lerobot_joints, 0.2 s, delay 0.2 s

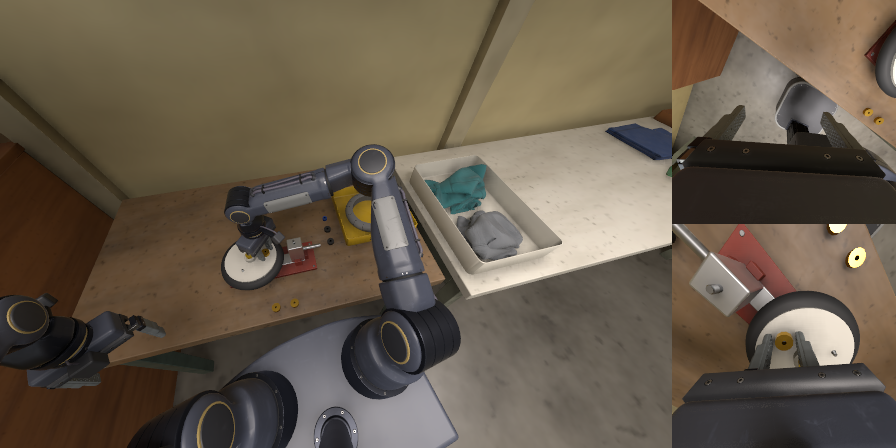R joints 1 67 56 90 -69 78 -149, 447 45 888, 0 0 -100, -70 71 0, 33. L joints 0 -15 -17 129 -27 61 16, 252 338 991, 0 0 -100, 36 -93 0, 110. Torso joints 504. Base. Camera 40 -27 1509, 55 -23 -80, -38 -92 0
{"right_j1.pos": 1.3, "right_j2.pos": 67.4, "right_j3.pos": 56.1, "right_j4.pos": 89.8, "right_j5.pos": -68.9, "right_j6.pos": 78.2, "right_j7.pos": -148.6, "right_grip.pos": 30, "left_j1.pos": -0.1, "left_j2.pos": -14.5, "left_j3.pos": -17.4, "left_j4.pos": 128.7, "left_j5.pos": -26.8, "left_j6.pos": 61.5, "left_j7.pos": 16.0, "left_grip.pos": 100, "t1.pos": 504.2, "forward.pos": 0.0, "left.pos": 0.0, "turn_left.pos": 0.0}

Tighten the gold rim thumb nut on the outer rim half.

{"right_j1.pos": 0.0, "right_j2.pos": 65.7, "right_j3.pos": 53.5, "right_j4.pos": 89.7, "right_j5.pos": -66.5, "right_j6.pos": 76.5, "right_j7.pos": -124.4, "right_grip.pos": 0, "left_j1.pos": -0.1, "left_j2.pos": -14.6, "left_j3.pos": -17.3, "left_j4.pos": 128.5, "left_j5.pos": -26.7, "left_j6.pos": 61.8, "left_j7.pos": 16.0, "left_grip.pos": 100, "t1.pos": 502.8, "forward.pos": 0.0, "left.pos": 0.0, "turn_left.pos": 0.0}
